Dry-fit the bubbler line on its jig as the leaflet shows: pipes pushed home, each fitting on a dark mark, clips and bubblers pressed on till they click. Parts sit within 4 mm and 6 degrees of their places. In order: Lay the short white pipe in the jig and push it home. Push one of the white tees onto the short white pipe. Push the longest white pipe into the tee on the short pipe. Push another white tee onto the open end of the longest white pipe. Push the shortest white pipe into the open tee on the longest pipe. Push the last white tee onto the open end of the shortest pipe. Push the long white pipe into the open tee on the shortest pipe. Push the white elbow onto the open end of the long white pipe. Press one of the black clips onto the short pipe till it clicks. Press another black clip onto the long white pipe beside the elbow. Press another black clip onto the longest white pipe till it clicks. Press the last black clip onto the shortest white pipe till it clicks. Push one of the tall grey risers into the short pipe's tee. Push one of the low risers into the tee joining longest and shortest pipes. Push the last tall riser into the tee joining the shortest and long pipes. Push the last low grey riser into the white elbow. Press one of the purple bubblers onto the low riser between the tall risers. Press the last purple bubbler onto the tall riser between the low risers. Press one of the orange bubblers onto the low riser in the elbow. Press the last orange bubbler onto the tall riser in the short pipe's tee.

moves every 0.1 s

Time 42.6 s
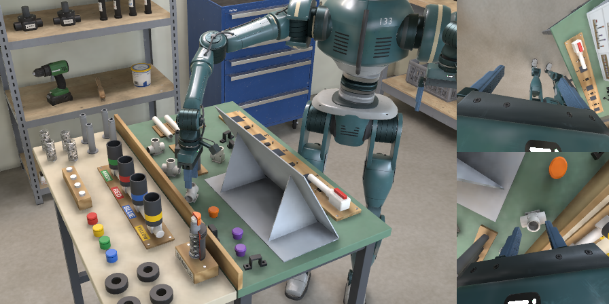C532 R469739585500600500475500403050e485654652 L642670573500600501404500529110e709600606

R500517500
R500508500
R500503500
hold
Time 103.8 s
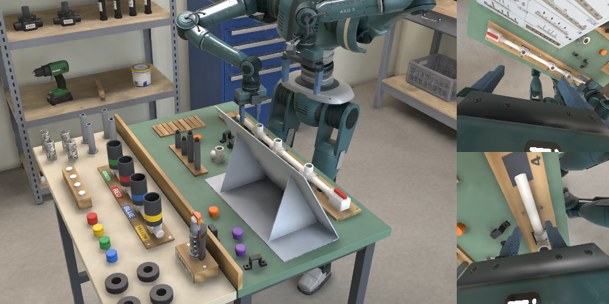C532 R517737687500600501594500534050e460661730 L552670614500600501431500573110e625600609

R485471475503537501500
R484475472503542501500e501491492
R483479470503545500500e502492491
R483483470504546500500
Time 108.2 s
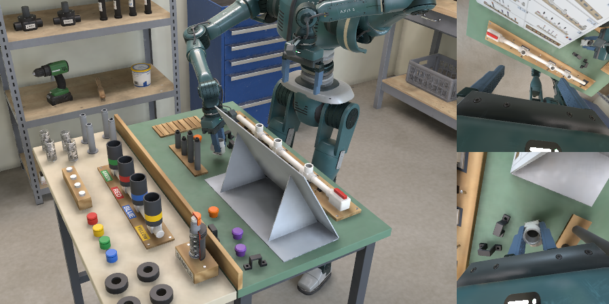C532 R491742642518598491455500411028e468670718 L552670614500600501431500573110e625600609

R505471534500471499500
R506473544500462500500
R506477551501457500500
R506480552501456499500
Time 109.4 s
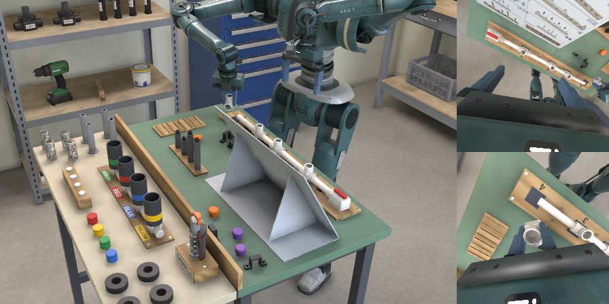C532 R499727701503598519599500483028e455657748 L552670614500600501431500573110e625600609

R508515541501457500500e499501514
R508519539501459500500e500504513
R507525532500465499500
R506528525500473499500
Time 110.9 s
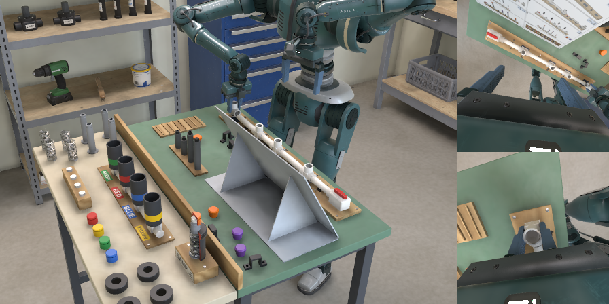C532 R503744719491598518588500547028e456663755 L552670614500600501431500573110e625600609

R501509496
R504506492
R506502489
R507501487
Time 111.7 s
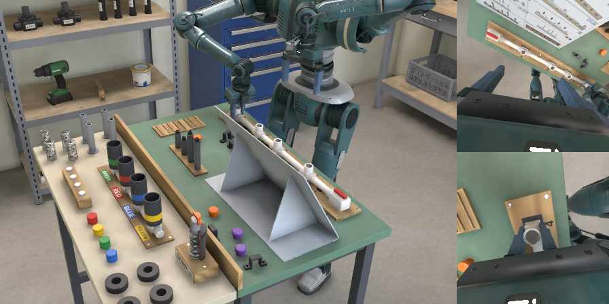C532 R506746712490598518588500547028e457666747 L552670614500600501431500573110e625600609

hold
hold
R501500499
R500500499499500500522
hold
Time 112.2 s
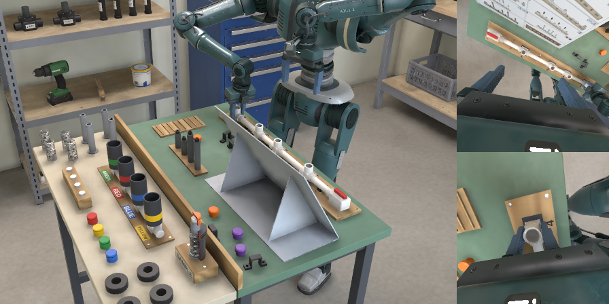C532 R506746712490598517588501547038e457666748 L552670614500600501431500573110e625600609

hold
R500500501
hold
hold
hold
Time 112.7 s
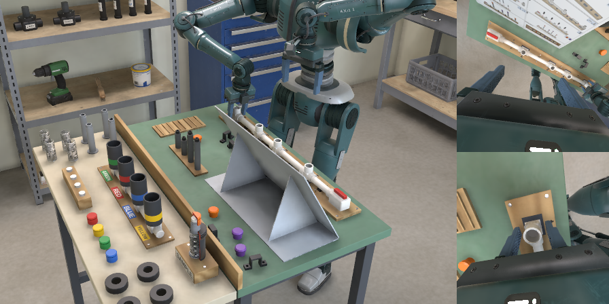C532 R506746712490598517588501547050e457666748 L552670614500600501431500573110e625600609

R499489500
R498478501
R493469503
R486467507499501499500
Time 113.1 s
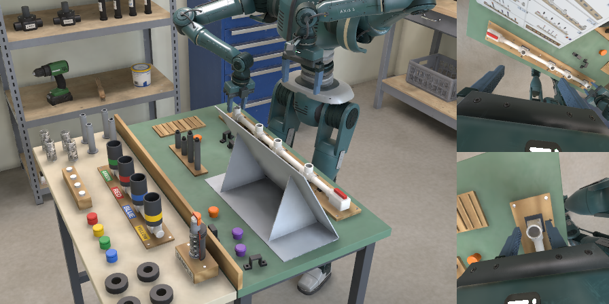C532 R505738713490598517588501547050e456662750 L552670614500600501431500573110e625600609

R470469515498501498500e492467548
R454474524496500497500
R445480529496500497500
R443484531495500497500
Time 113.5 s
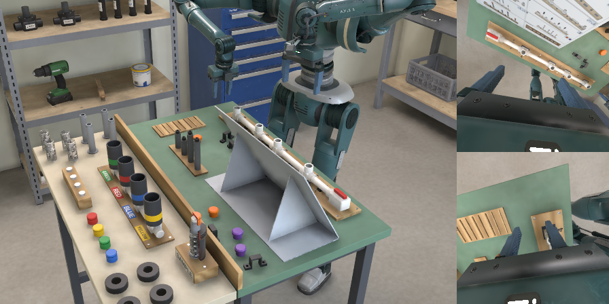C532 R488726722494599512588500547050e456649777 L552670614500600501431500573110e625600609

R442486533495500497500
R447486535495500497500
R460487535495500497500
R476489533495500497500
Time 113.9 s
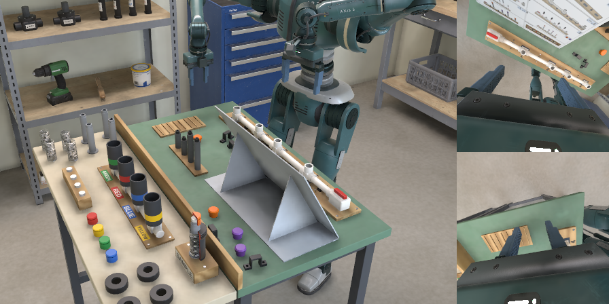C532 R466720736498600504588500547050e471644805 L552670614500600501431500573110e625600609

R491492528497500498500
R500495521498500499500
R503497511
R501499504
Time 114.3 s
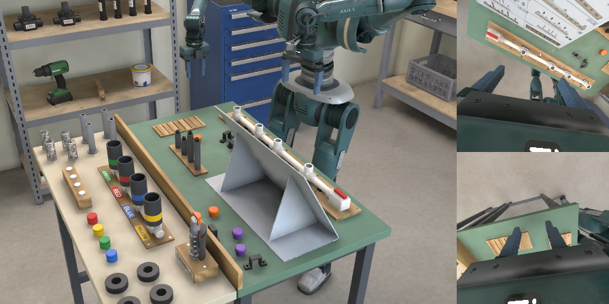C532 R465718745500600500588500547050e481643815 L552670614500600501431500573110e625600609

hold
hold
hold
hold
L501500499
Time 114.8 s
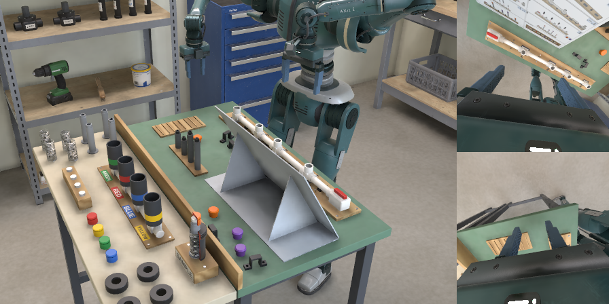C532 R465718745500600500588499547050e481643815 L552670614500600501431500573110e625600609

L503499496500498500500
L506499492499497501500
L509498489499495501500
L513498486499494501500e516502504
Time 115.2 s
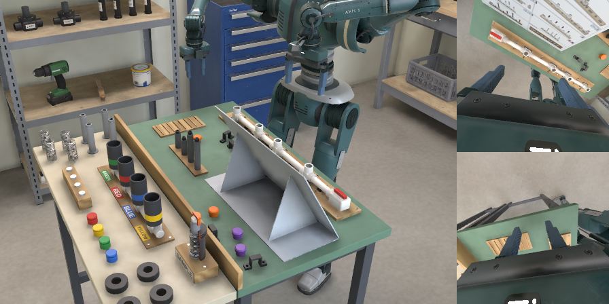C532 R465718745500600500588499547050e481643815 L555670610499600500427500569110e628601609

L516498482499492502500e520502506
L519498481499491503500e523505506
L521499480500490503500e526509505
L524501479501489503500e527512505
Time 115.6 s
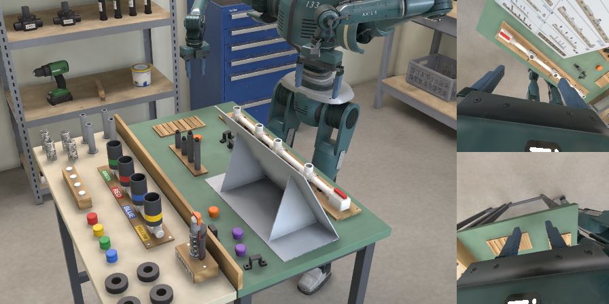C532 R465718745500600500588500547050e481643815 L563669602495600499419497558110e638604611

L526504480501488503500e529516506
L526506482502488504500e529520506
L526510485503488504500e529524506
L523514487504489505500e527526506
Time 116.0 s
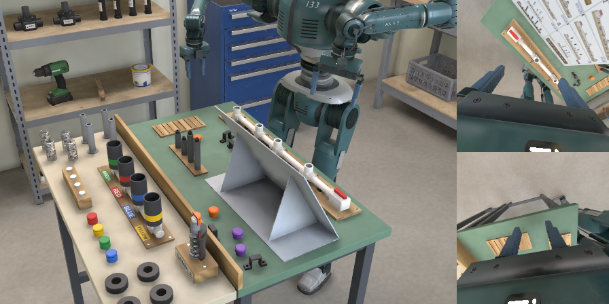C532 R465718745500600500588499547050e481643815 L574672595489599502410489543110e651612614

L520518491505490505500e524532504
L515521495507491505500e520537502
L508525500508493505500e515540500
L500527505508496506500e508541498
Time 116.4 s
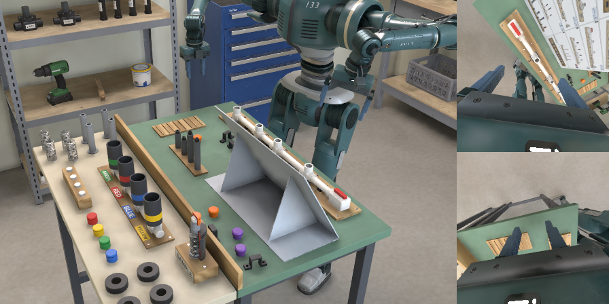C532 R465718745500600500588499547050e481643815 L578682593480597510408478531110e659628615

R500500500 L493528510508498506500e502543495
L485528514509501505500e497545493
Re501502501 L477527518508504505500e488544490
L471525521507506504500e482542489
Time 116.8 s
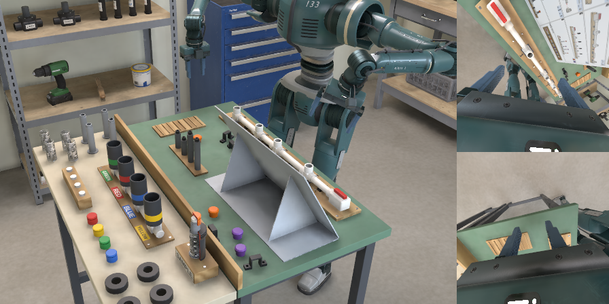C532 R465718745500600500588500547050e481643815 L571693600473594523411467530110e658646612

L465520525506508504500e473536486
L461517528505511503500e468531485
L460513530503513502500e463525484
L460510532501514501500e459519484
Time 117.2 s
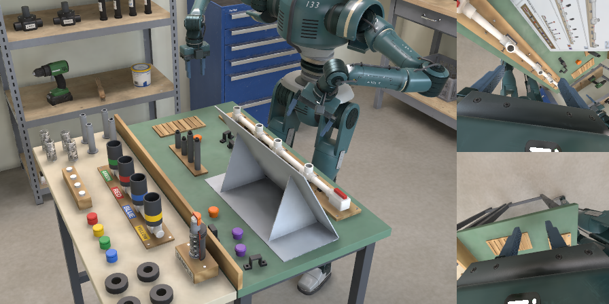C532 R465718745500600501588499547050e481643815 L555700612474591533418462542110e645660606

L461506532499515500500e458514485
L463504531497516500500e455507486
L467502530495516499500e455500487
L471501528493515498500e455495489
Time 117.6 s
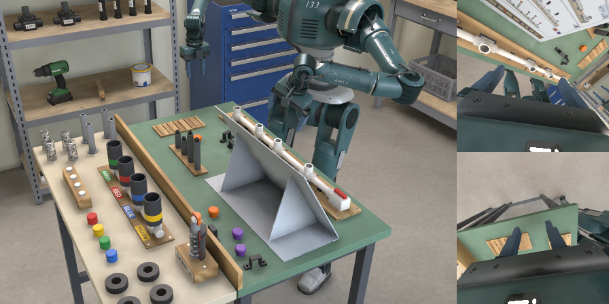C532 R465718745500600501588499547050e481643815 L542701623482593533428465559110e626663600

L475500525492515498500e457490491
L479499521491514498500e460486493
L482499518490513498500e463484495
L485499515489512497500e465483497
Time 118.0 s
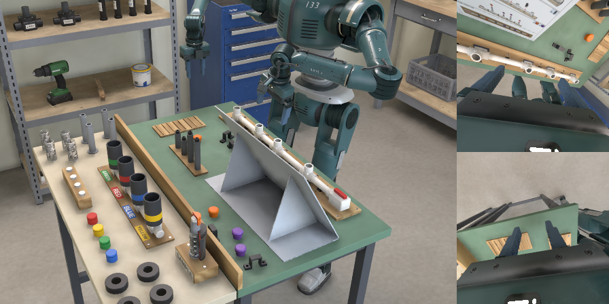C532 R465718745500600500588499547050e481644815 L532701633492597522442478579110e609658597

L488499511489511497500e468482499
L490499508490509497500e473483500
L492499506491508498500e477483501
L494499504492507498500e482484501
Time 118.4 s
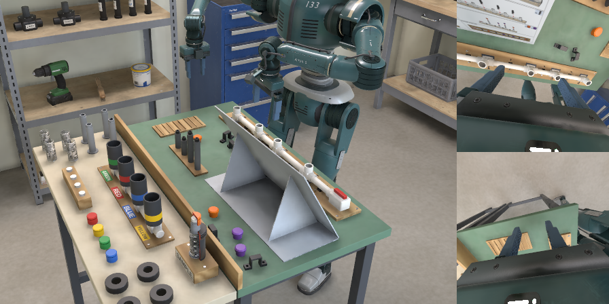C532 R465718745500600500588499547050e481644815 L528701636498600509452491587110e596651597

L496499502493505499500e487486501
L497499501494504499500e490490501
L498499501496503499500
hold
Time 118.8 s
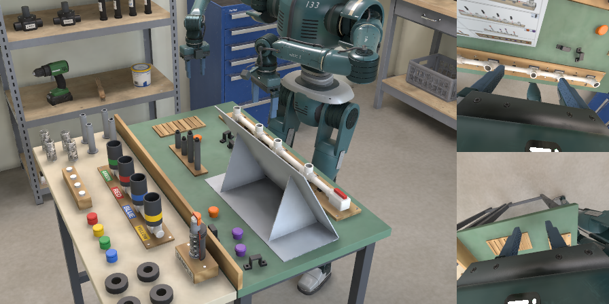C532 R465718745500600500588499547050e481644815 L527701637500600500458500591110e591646597

hold
L499502500500500500460
L494509504500500500460
L487518510500500500460
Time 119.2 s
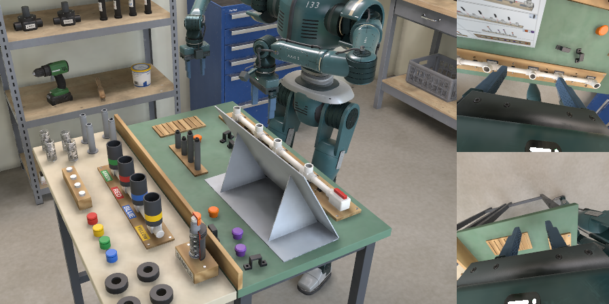C532 R465718745500600500588500547050e481644815 L525703638500600500458500591096e590647598

L476531519500500500460
L468543527500500500460e460519517
L464549533499500500464
L464548534
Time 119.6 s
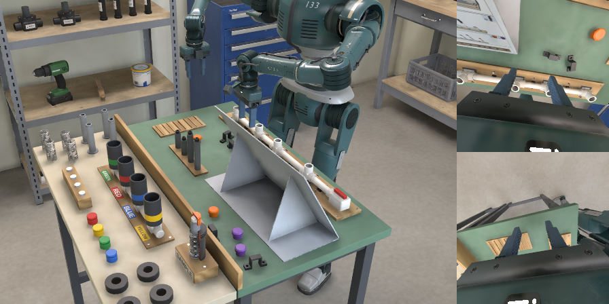C532 R465718745500600501588499547050e481644815 L512721649501600500458501591060e575655604

L467548533
L473546528
L483536518
L492525509
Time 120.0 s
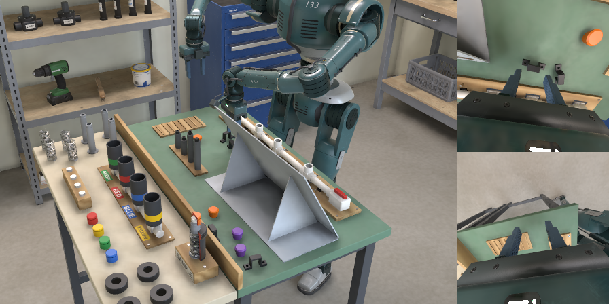C532 R465718745500600500588499547050e481644815 L503737659501600499458501591046e562666616

L497512502
L499505501
hold
hold
hold
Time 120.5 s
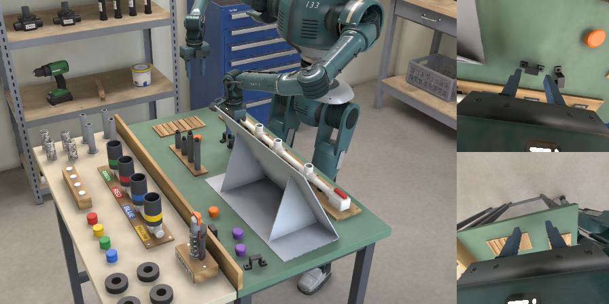C532 R465718745500600500588499547050e481644815 L502740660500600499458501591046e562668617

hold
hold
L500509499
L500519498
L500523499501500500500
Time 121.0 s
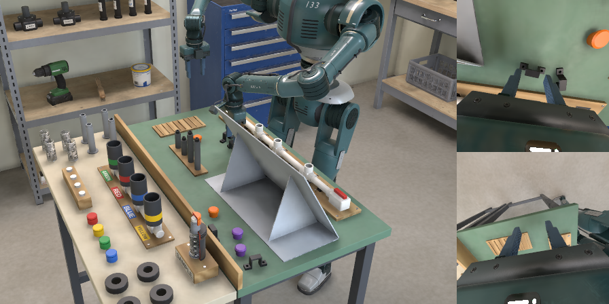C532 R465718745500600500588499547050e481644815 L502744659500600500457501591046e562670618

L500519499e500506503
L500511499
hold
L500500500
